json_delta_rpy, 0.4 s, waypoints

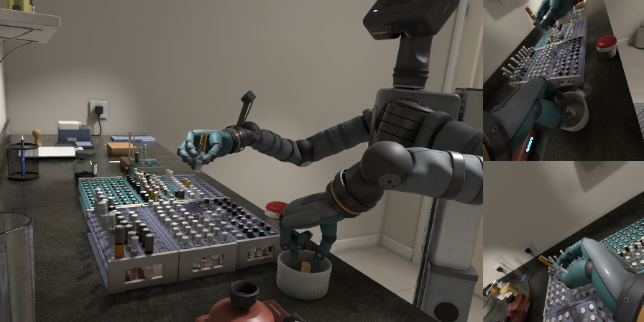R 446 263 173, -29 91 -28, 94 33 10, 9, tips 15 32 124, 24 56 126, 7 57 125, -10 43 56, -22 42 51. L 204 363 59, -1 -23 -97, -97 26 -5, 12, tips 15 -28 124, 16 -66 125, 6 -43 73, -10 -39 64, -21 -40 59. Camera 153 969 332, 27 -94 -20, -95 -29 8

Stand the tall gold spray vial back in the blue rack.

{"right": {"position": {"x": 0.2, "y": 0.0, "z": 0.4}, "grip": 0.00, "thumb": {"thumb_x": 2.6, "thumb_y": 15.0, "thumb_z": -4.9}, "index": {"index_x": -2.0, "index_y": -9.3, "index_z": -3.4}, "middle": {"middle_x": -0.5, "middle_y": -5.3, "middle_z": -2.2}, "ring": {"ring_x": -0.1, "ring_y": -0.5, "ring_z": 0.5}, "little": {"little_x": 0.3, "little_y": 0.0, "little_z": 0.0}}, "left": {"position": {"x": 0.5, "y": -0.5, "z": 73.8}, "rotation": {"roll": -1.2, "pitch": -0.5, "yaw": 4.2}, "thumb": {"thumb_x": -0.2, "thumb_y": -0.2, "thumb_z": 0.0}, "index": {"index_x": 0.4, "index_y": 0.1, "index_z": 0.0}, "middle": {"middle_x": -0.6, "middle_y": -0.4, "middle_z": 0.7}, "ring": {"ring_x": 0.0, "ring_y": -0.5, "ring_z": 1.0}, "little": {"little_x": 0.0, "little_y": 1.0, "little_z": 0.8}}}
